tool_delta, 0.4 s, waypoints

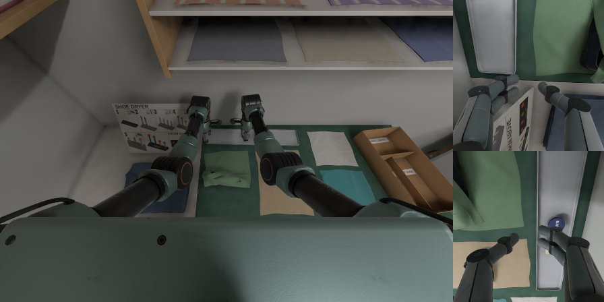R 101 686 486, 0 100 0, 0 0 100, 30, tips 0 -24 145, 12 23 147, -12 23 147. L -106 686 478, 0 100 0, 0 0 -100, 30, tips 0 24 145, 12 -23 147, -12 -23 146. Base. Head 0 60. Camera 828, 0 87 49, 100 0 0

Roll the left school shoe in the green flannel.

R503464598t500500500i500501499m500500500 L508536599500500500501t500501500i500501499m500500500 B500500500 E499500
